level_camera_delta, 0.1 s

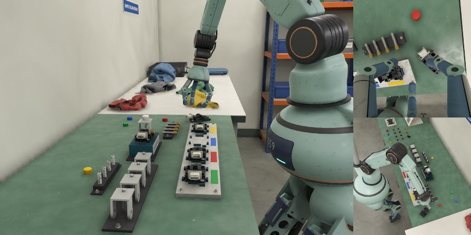R 66 276 1206, -17 97 -14, 79 22 57, 70, tips 0 -43 147, 37 21 146, -37 22 146. Base. Camera 364, 0 27 96, 100 2 0

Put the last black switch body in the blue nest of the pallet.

R498517530500517500501t500500500i500500500m500500500 B500500500
